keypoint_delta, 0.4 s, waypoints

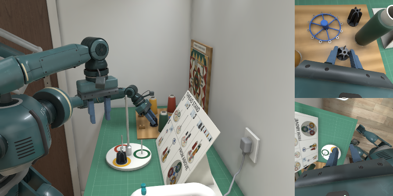R -148 300 673, 0 100 0, -86 0 -51, 36. L 30 570 1223, 59 79 -16, -28 2 -96, 37. Base. Camera 605, 0 33 94, 100 1 0

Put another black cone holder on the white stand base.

R500500500 L493426490488500487499500473
